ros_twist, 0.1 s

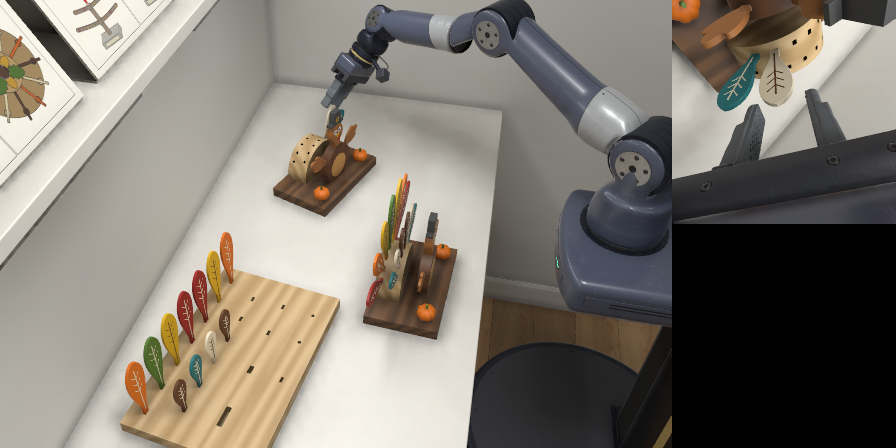R 715 -313 173, 49 31 -82, 30 82 49, 42. Base. Camera 377 1083 1096, 17 -72 -68, -97 -23 0

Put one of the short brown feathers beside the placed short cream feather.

twist: {linear: {x: 0.051, y: 0.022, z: 0.108}, angular: {x: -0.13, y: -0.03, z: 0.04}}
gripper: {position: 0.045}
cmd_vel: {linear: {x: 0.000, y: 0.000}, angular: {z: 0.00}}
